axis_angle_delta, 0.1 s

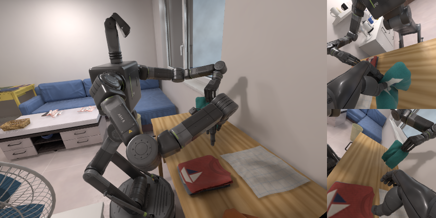R 459 -215 965, 0 1 -100, 3 100 1, 73, tips 15 3 124, 21 90 125, 4 91 125, -13 91 122, -27 91 108. L 518 143 1012, 0 0 -100, 67 74 0, 0, tips 19 -39 124, 21 -55 127, 3 -50 126, -13 -47 121, -27 -49 109. Base. Camera 317 -805 1362, -10 92 -39, 99 8 -7

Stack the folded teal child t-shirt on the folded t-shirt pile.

right position: -0.1 0.2 0.1; rotation: -0.96 -0.10 0.25 0.1; gripper: 7.3; thumb: 0.0 0.0 0.0; index: 0.0 0.0 0.0; middle: 0.0 0.1 0.0; ring: 0.0 0.0 0.0; little: 0.0 0.1 0.0
left position: -0.1 0.2 0.0; rotation: -0.94 -0.25 0.23 0.1; thumb: 0.0 -3.1 -1.6; index: -0.2 2.4 -1.0; middle: 0.1 0.8 -0.5; ring: 0.0 0.0 0.0; little: 0.0 -0.1 0.0
base: 0.1 -0.4 -1.4
